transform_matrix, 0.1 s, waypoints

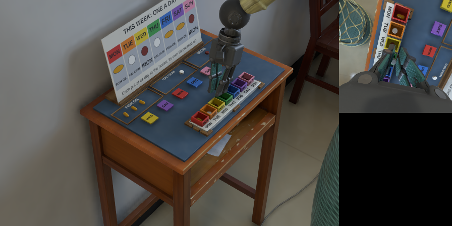R 609 -74 872, -1 26 -97, 100 5 0, 14. Camera -178 977 1929, 51 -55 -66, -74 -68 -1
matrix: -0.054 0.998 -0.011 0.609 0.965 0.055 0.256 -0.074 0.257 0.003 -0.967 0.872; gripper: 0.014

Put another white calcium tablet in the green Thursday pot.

matrix: -0.062 0.998 -0.021 0.597 0.966 0.065 0.252 -0.074 0.253 -0.005 -0.967 0.864; gripper: 0.010
